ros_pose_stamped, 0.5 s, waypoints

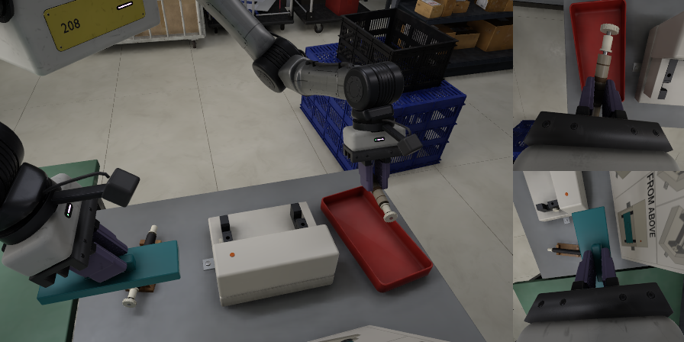R 432 -317 227, 30 30 -91, 71 -71 0, 13. L 627 97 119, 29 -25 -92, -77 -64 -7, 16. Base. Camera 713 -423 583, -41 62 -67, 84 55 -1
right_pose: {position: {x: 0.4324, y: -0.3172, z: 0.2268}, orientation: {x: -0.902, y: -0.374, z: -0.199, w: 0.083}}
right_gripper: {position: 0.0132}
left_pose: {position: {x: 0.6268, y: 0.0969, z: 0.1191}, orientation: {x: 0.885, y: -0.422, z: 0.190, w: 0.050}}
left_gripper: {position: 0.0163}
base: {forward: 0.0000, left: 0.0000, turn_left: 0.000}

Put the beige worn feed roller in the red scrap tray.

right_pose: {position: {x: 0.4324, y: -0.3172, z: 0.2271}, orientation: {x: -0.902, y: -0.374, z: -0.199, w: 0.083}}
right_gripper: {position: 0.0004}
left_pose: {position: {x: 0.6487, y: 0.0714, z: 0.0742}, orientation: {x: 0.885, y: -0.423, z: 0.190, w: 0.050}}
left_gripper: {position: 0.0000}
